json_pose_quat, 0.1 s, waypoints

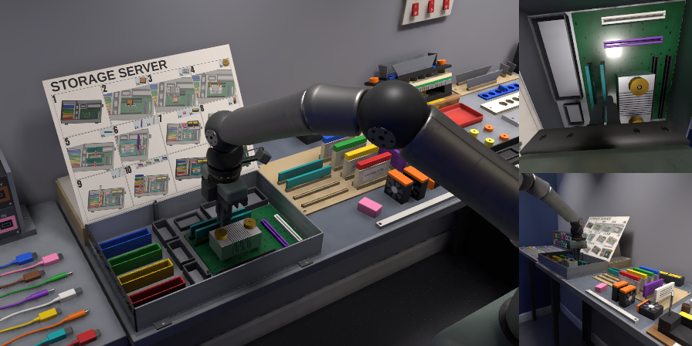R 587 329 41, 0 1 -100, -100 0 0, 5. Camera -227 790 825, 68 -46 -57, -53 -85 4
{"arm": {"position": [0.587, 0.329, 0.041], "rotation": [0.002, -0.706, 0.708, 0.002], "gripper": 0.005}}

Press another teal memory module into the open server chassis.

{"arm": {"position": [0.587, 0.329, 0.037], "rotation": [0.002, -0.706, 0.708, 0.001], "gripper": 0.000}}
